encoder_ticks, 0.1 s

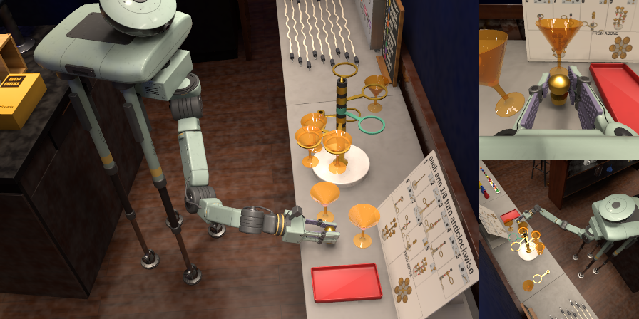R joints 64 54 -32 78 -99 69 -42, 871 -337 921, 88 36 -31, 38 -92 1, 32. Torso joints 594. Base. Camera 1134 -1266 2209, -35 62 -70, 92 38 -12
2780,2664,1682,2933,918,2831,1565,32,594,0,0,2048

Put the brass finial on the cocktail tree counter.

2783,2648,1678,2933,917,2825,1550,0,595,0,0,2048
